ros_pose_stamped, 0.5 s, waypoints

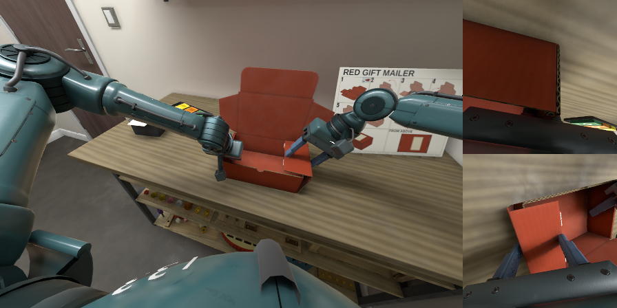R 481 -114 79, 8 44 -89, 4 89 45, 66. L 500 109 31, 57 -3 -82, 6 100 0, 9. Base. Head 12 42. Camera 110 17 400, 73 16 -67, 21 -98 0
right_pose: {position: {x: 0.4811, y: -0.1139, z: 0.0790}, orientation: {x: 0.028, y: 0.973, z: 0.228, w: 0.032}}
right_gripper: {position: 0.0663}
left_pose: {position: {x: 0.4998, y: 0.1086, z: 0.0311}, orientation: {x: 0.029, y: 0.954, z: -0.009, w: 0.297}}
left_gripper: {position: 0.0091}
base: {forward: 0.0000, left: 0.0000, turn_left: 0.000}
head: {pan: 0.211, tilt: 0.734}

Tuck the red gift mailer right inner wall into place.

right_pose: {position: {x: 0.4911, y: -0.1122, z: 0.0567}, orientation: {x: 0.026, y: 0.975, z: 0.028, w: 0.221}}
right_gripper: {position: 0.0564}
left_pose: {position: {x: 0.5004, y: 0.1091, z: 0.0261}, orientation: {x: 0.029, y: 0.953, z: -0.010, w: 0.301}}
left_gripper: {position: 0.0074}
head: {pan: 0.210, tilt: 0.732}
